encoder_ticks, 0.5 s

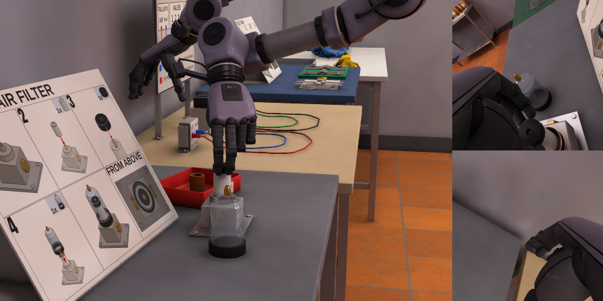R joints 39 -18 31 148 37 -153, 621 46 173, 0 0 -100, 100 0 0, 96, tips 15 -12 123, 26 105 124, 5 106 125, -16 106 122, -40 102 103. L joints 4 -2 68 -33 -91 124, 355 358 115, 1 -1 -100, 47 -88 1, 34, tips 15 -23 124, 23 -72 125, 5 -70 126, -11 -40 66, -27 -37 60. Torso joints 772. Base. Camera -59 1464 410, 33 -91 -23, -94 -34 0
2490,1838,2399,3736,2471,304,96,15,-12,123,26,105,124,5,106,125,-16,106,122,-40,102,103,2091,2027,2827,1669,1012,3453,34,15,-23,124,23,-72,125,5,-70,126,-11,-40,66,-27,-37,60,772,0,0,2048

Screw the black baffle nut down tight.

2489,1838,2401,3738,2472,303,96,15,-12,123,26,105,124,5,106,125,-16,106,122,-40,102,103,2174,2052,2741,1803,889,3685,11,16,-44,119,22,-61,123,5,-58,122,-11,-40,64,-27,-37,58,772,0,0,2048
